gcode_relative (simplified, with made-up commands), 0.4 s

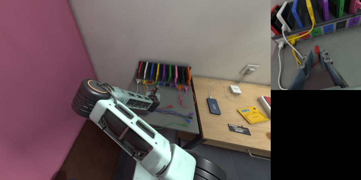R 563 157 34, 82 4 -58, 4 -100 0, 23. Base. Camera -5 154 696, 63 16 -76, 24 -97 0

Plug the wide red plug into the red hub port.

G91 G1 X16.8 Y-2.6 Z-7.2 A-0.7 B9.7 C0.4 S23.0
